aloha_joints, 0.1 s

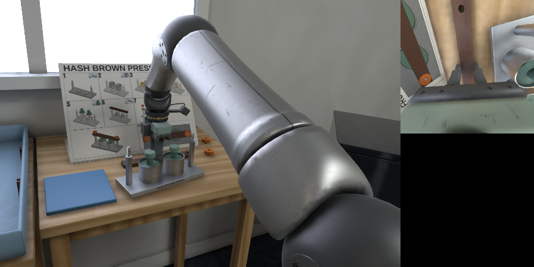R joints 0 64 -14 55 14 62 75, 726 -79 16, 0 0 -100, -100 -3 0, 29. Torso joints 473. Base. Camera -62 213 421, 82 -46 -36, -46 -88 8
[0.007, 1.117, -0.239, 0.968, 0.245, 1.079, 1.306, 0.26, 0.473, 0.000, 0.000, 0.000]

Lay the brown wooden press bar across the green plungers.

[0.004, 1.091, -0.241, 0.987, 0.243, 1.085, 1.305, 0.17, 0.473, 0.000, 0.000, 0.000]
